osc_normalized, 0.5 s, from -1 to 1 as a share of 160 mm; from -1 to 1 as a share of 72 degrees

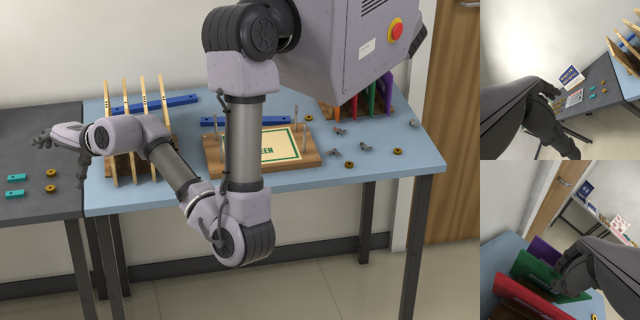R 327 -632 147, -1 1 -100, -64 -77 0, 13, tips 15 33 125, 22 60 126, 5 61 126, -11 40 66, -27 37 59. L 433 342 297, 41 23 -89, -91 21 -36, 96, tips 15 12 123, 26 -105 124, 5 -106 125, -16 -106 122, -40 -102 103. Base. Camera -735 1092 1264, 54 -60 -59, -76 -65 -3

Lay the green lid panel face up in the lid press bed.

[0.005, 0.001, -0.064, 0.000, 0.000, 0.000, 1.00, 0.000, 0.001, -0.005, 0.001, -0.030, -0.001, 0.000, -0.048, 0.001, 0.000, 0.000, 0.000, 0.000, 0.000, 0.000, 0.000, 0.000, 0.000, 0.000, 0.000, 0.000, -1.00, 0.000, 0.000, 0.000, 0.000, 0.000, 0.000, 0.000, 0.000, 0.000, 0.000, 0.000, 0.000, 0.000, 0.000, 0.000, 0.000, 0.000, 0.000]
